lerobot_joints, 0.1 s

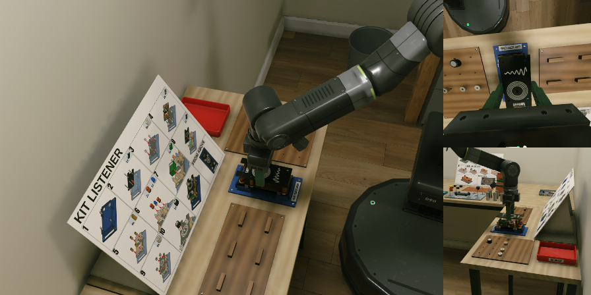R joints 51 41 71 0 68 33, 361 -479 73, 0 0 -100, 99 10 0, 57. Torso joints 369. Camera 978 -239 995, -55 -31 -78, -41 91 -8
{"j1.pos": 51.3, "j2.pos": 41.2, "j3.pos": 70.9, "j4.pos": 0.1, "j5.pos": 67.7, "j6.pos": 33.0, "grip.pos": 52, "t1.pos": 368.7}

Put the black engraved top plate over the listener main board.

{"j1.pos": 52.0, "j2.pos": 41.2, "j3.pos": 72.1, "j4.pos": -0.3, "j5.pos": 66.8, "j6.pos": 32.4, "grip.pos": 43, "t1.pos": 368.7}
